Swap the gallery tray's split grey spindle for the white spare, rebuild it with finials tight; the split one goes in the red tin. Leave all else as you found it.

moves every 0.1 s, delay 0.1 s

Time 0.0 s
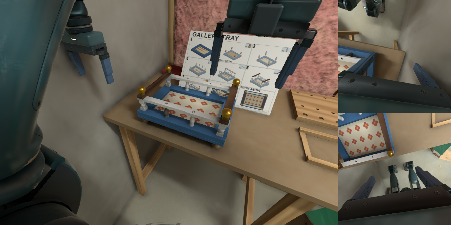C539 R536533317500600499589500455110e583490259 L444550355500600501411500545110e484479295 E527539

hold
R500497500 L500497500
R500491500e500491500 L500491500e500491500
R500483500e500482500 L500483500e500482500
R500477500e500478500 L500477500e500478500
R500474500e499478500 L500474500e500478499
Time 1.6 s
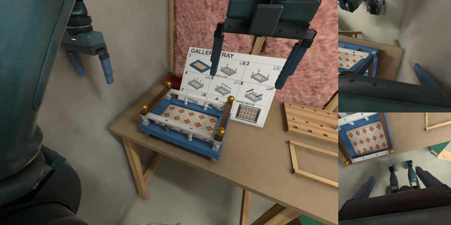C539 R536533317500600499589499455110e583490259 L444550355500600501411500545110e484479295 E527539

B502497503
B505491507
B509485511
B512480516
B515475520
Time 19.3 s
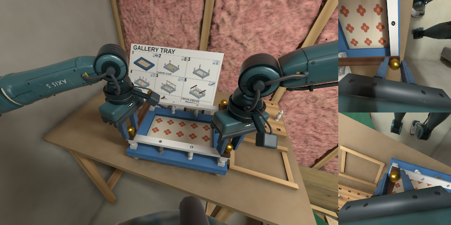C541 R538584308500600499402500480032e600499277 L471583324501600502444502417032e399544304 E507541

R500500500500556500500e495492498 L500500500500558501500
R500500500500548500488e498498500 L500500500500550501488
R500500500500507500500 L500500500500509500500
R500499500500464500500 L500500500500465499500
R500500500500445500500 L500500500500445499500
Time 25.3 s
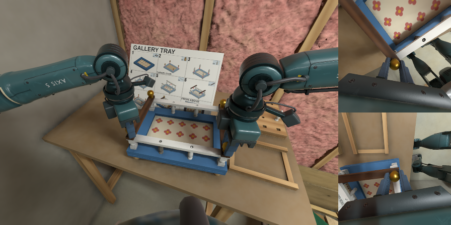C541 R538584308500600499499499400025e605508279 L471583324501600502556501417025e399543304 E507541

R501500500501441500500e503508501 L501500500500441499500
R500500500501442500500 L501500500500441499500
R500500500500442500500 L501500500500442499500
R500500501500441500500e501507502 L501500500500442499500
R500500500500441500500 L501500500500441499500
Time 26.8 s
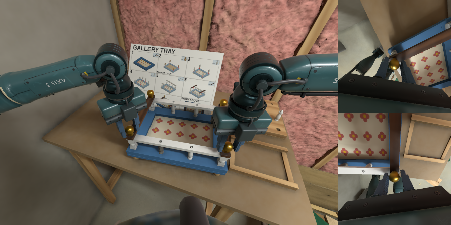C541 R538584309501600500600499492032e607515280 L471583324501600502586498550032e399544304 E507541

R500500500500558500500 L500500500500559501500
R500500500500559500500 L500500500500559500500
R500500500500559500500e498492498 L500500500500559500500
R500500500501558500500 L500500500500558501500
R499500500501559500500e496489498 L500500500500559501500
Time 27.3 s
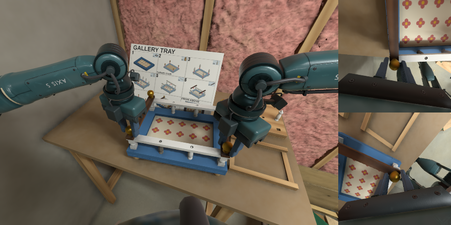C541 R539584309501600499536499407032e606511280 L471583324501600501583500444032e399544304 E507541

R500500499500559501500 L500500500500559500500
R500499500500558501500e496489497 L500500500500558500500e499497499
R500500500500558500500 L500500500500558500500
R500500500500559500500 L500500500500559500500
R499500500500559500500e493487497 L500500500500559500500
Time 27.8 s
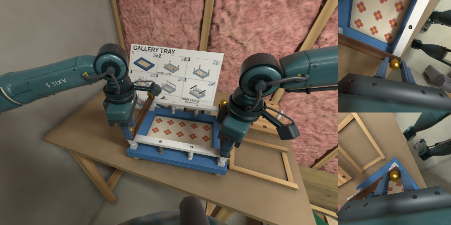C541 R539584308500600500424500435032e603504278 L471583324501600501475502403032e399544304 E507541

R500500500500559500500 L500500500500559501500
R500500500500559500500 L500500500500559501500
R500500500500558500500e491486497 L500500500500558500500
R500500500500554500500 L500500500500554500500
R499499500500534500500 L500500500500534500500
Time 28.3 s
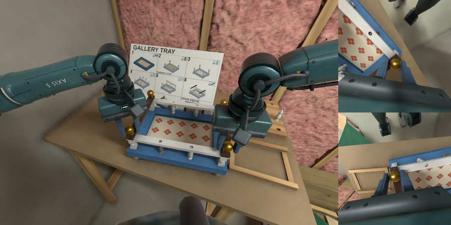C541 R539584309501600500404501529032e599498277 L471583324501600502405502469032e399544304 E507541

L500500500500512500500
hold
R500500500500500500500 L500500500
hold
hold
R501500500500475500488 L500500500500475500488
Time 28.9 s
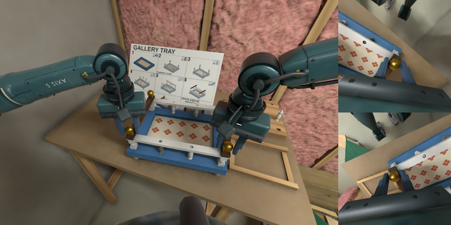C541 R538584309501600500412501548032e598496276 L471583324501600502401501489032e399544304 E507541

R501500500500450500500e508511503 L500500500500450500500e500497501
R500500500500442500500 L500500500500442500500
R500500500500441500500 L500500500500441499500
R500500500500441500500e507512502 L500500500500441499494
R500500500500442500494 L501500500500442499500
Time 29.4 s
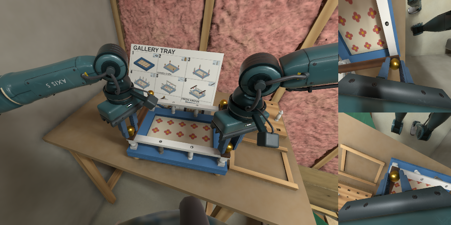C541 R538584308500600499415500448026e602503278 L471583324501600501460502409025e399544304 E507541

R500500500500441500500 L501500500500441499500
R501500500500441500500e505510502 L501500500500441500500e500497500
R501500500500441500500 L500500500500441500500
R500500500500441500500 L500500500500441499500
R500500501500442500500e503509502 L500500500500441499500
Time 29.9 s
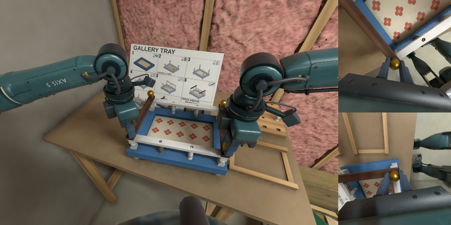C541 R538584308501600499510499401026e605510279 L471583324501600502565501424025e399544304 E507541

R500500500500442500500 L500500500500441500500
R500500500500441500500 L500500500500442500500
R500500500500441500500e503508501 L500500500500441499500
R500500500500441500500 L501500500500441499500
R500500500500442500500e502507501 L501500500500442499500e500497500
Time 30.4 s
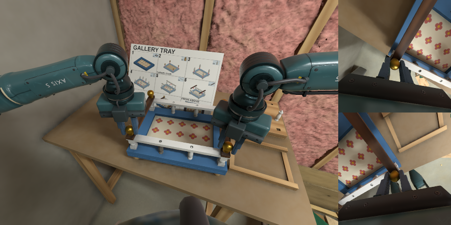C541 R538584308500600500594500466026e607514280 L471583324501600502597499525025e399544304 E507541

R501500500500441500500 L501500500500441499500
R501500500500441500500 L500500500500441499500
R500500500500442499500e501506502 L500500501500441499500
R500500500500450499510 L500500501500450499510
R500500500500491499507 L500500500500491500507
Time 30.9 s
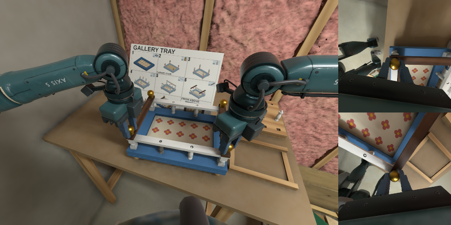C541 R538584308500600499575500566030e608518281 L471583324501600501524498597029e399544304 E507541

R500500500500535500500e498494499 L500500500500535500500
R500500500500555500500 L500500500500555500500
R500500500500559500500 L500500500501559500500
R500500500500558500500e497491499 L500500500501559501500
R500500500500558500500 L500500500500559501500
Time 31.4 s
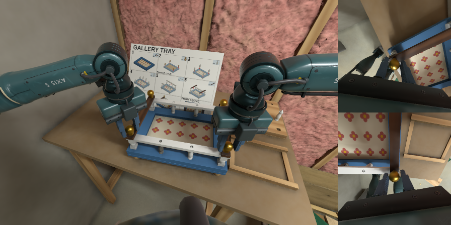C541 R538584308501600499598499481033e607515280 L471583324501600502591498541032e399544304 E507541

R500500500500559500500e497492499 L500500500500559501500
R500500500500559500500 L500500500500559500500
R500500500500558500500e497490498 L500500500500558500500
R500500500501559500500 L500500500500558500500
R499500500501559500500e498489497 L500500500500559501500
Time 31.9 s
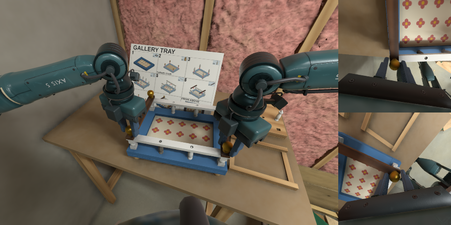C541 R539584309501600500525499403033e605510279 L471583324501600502576500435032e399544304 E507541

R500500500500558501500 L500500500500559501500
R500500500500558501500e496489497 L500500500500558500500e499497500
R500500500500559500500 L500500500500559500500
R499500500500559500500 L500500500500559500500
R500500500500559500500e494488497 L500500500500559500500
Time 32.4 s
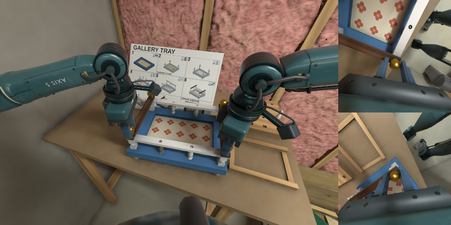C541 R538584309501600500432500427033e603505278 L471583324501600502486502401032e399544304 E507541

R500500500500559500500 L500500500500559501500
R500500500500558500500 L500500500500558501500
R500500500500558500500e492486497 L500500500500558500500
R500500500500551500487 L500500500500551500487
R499499499500509500500 L500500500500509500500
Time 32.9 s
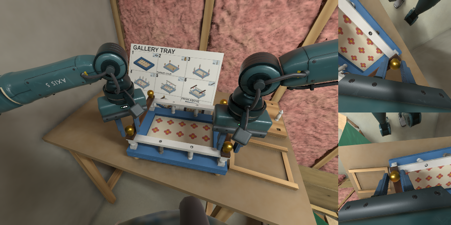C541 R539584309501600500404501528033e600498277 L471583324501600502405502468032e399544304 E507541

R500500500500465500500 L500500500500465500500
R501500501500445500500e508512503 L501500500500445500500e500497500
R500500500500441500500 L501500500500442499500
R500500500500441500492 L500500500500441499492
R500500500500441500500e506511502 L500500500500441499500
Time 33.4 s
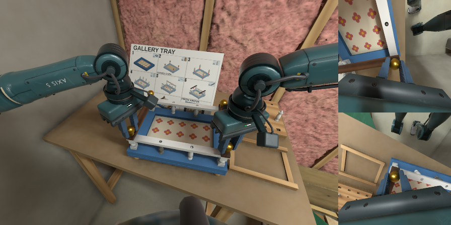C541 R538584308501600499409500458025e602502278 L471583324501600502449502414025e399544304 E507541

R500500500500441500500 L500500500500441499500
R500500500500441500500 L500500500500441499500
R501500500500441500500e505510501 L500500500500441500500
R501500500500441500500 L500500500500441500500
R500500500500442500500 L500500500500441500500e499496500
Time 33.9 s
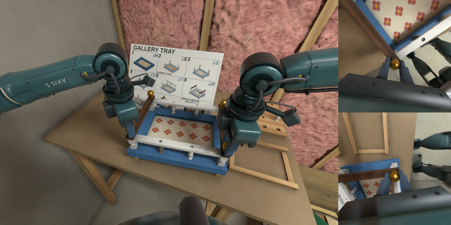C541 R539584308500600500511500401025e605509279 L471583324501600502565500424025e399544304 E507541

R500500501500442500500 L500500500500441500500
R500500501500441500500e502507502 L501500501500441499500
R500500500500441500500 L501500501500442499500
R500500500500441499500 L500500500500442499500
R501500500500442499500e502507501 L500500500500441500500
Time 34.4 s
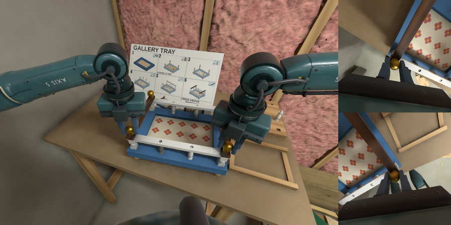C541 R538584308500600500590500456025e607513280 L471583324501600502599499514025e399543304 E507541

R500498500500442500500 L500498500500441500500
R500496500500441500500 L500496500500441499500
R500494500500441500500e501503500 L500494500500441499500
R500493500500445500500e501499499 L500494500500445500500
R500495500500466500500e500501500 L500496500500466500500
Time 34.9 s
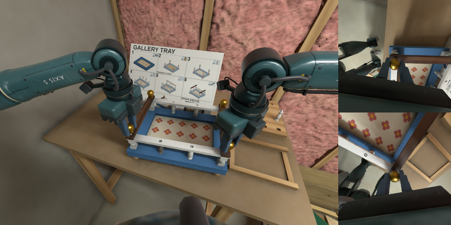C541 R538581309500600500573500568025e608517280 L471580324501600502521498598025e399543304 E507541

L500498500
hold
L500500500500500500500
hold
R499499501500501500500 L501499500500503500500
R498493503500509500500 L503493502500517500500e502490502
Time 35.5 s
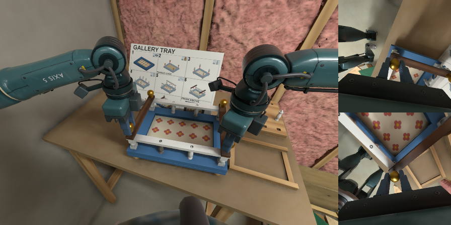C541 R539581308500600500566500575025e608517280 L471580324501600502511498599025e399542304 E507541

R496488507500520500500 L507487506500533500500e506482505
R491492516500529500500 L514491511500544501500e514488509
R487502524500535500500 L519500515500549501500e519497512
R485513528500537500500 L522510518500551500500
R485520529500538500500 L523516518500552500500
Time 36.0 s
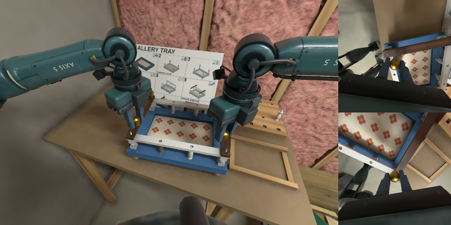C541 R535578315501600499591500542025e603514284 L477577328500600501568499574025e405538308 E507541

R487527524500538500500 L521522516500552501500
R491533517500535500500 L518527514501550500500
R496536509501522500500e490512509 L511533509501539500500
R499536503501508500500 L505537504500526500500
R500530500 L501536501500514500500
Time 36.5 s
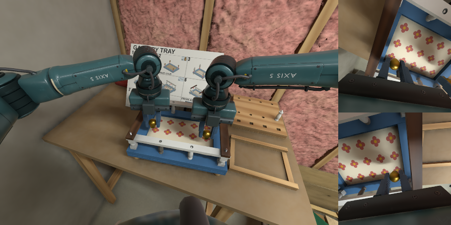C541 R529596326501600499598499479025e592521293 L487592337500600501599500487025e416546313 E507541

R500523500 L500531500
R500513500 L499519499
hold
L500500500
hold
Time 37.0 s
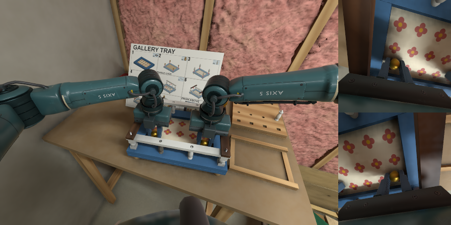C541 R529604326501600499598499479025e592525294 L488603337500600502598500479025e416550312 E507541

R500500500500500500510 L500500500500500500510
R500500500500500500509 L500500500500500500509
hold
hold
R500498500 L500498500
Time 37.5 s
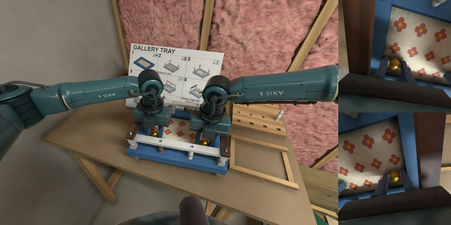C541 R529604326501600499598499479034e592525294 L488603337500600502598500479034e416550312 E507541

R500485500 L500488500
R500469500500500500511 L500476500500500500511
R500458499 L500466500
R501454501 L500462501
R505457509e500480494 L499464510
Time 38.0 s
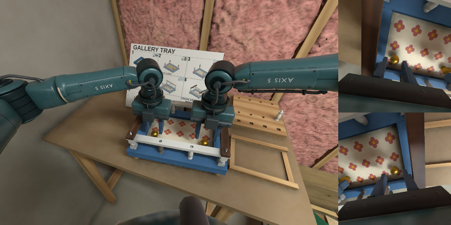C541 R529592326501600499598499479045e593519292 L488593337500600502598500479043e416545312 E507541

R511463518e499484495 L497467520
R517470527 L495470527
R521474532500502500500 L495472532
R519481529500513500500 L495478531500504500500
R514489522500525499500 L496483528500511500500
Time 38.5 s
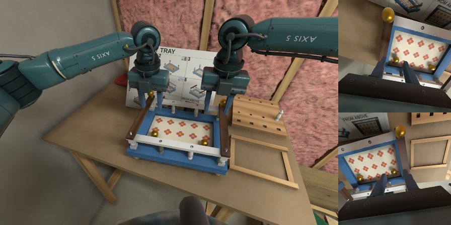C541 R537571339500600499597499475045e593512289 L485574350500600501598500478045e421535314 E507541

R510493516500538499500 L496488522500525500500
R507495511501547500500e495492500 L497492515500538500500
R506497509501550500500e495491499 L498494513500543500500
R506497510501550499500e494493500 L498494512501544500500
R507497510500550500500e494494501 L498495512501544500500
